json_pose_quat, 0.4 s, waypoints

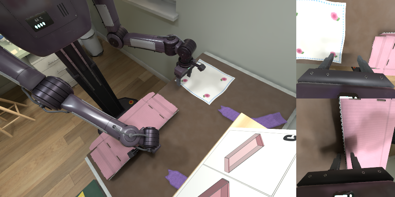R 498 -10 42, -28 0 -96, -96 0 28, 30. L 413 369 107, 1 1 -100, -2 -100 -1, 76. Base. Camera 701 -61 736, -46 28 -84, 68 72 -14
{"right": {"position": [0.498, -0.010, 0.042], "rotation": [0.099, 0.702, -0.699, -0.098], "gripper": 0.030}, "left": {"position": [0.413, 0.369, 0.107], "rotation": [0.005, -1.000, 0.010, -0.007], "gripper": 0.076}, "base": [0.000, 0.000, 0.000]}

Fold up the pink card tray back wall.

{"right": {"position": [0.505, -0.011, 0.075], "rotation": [0.097, 0.721, -0.680, -0.095], "gripper": 0.039}, "left": {"position": [0.386, 0.357, 0.105], "rotation": [0.061, -0.991, 0.101, -0.062], "gripper": 0.073}}
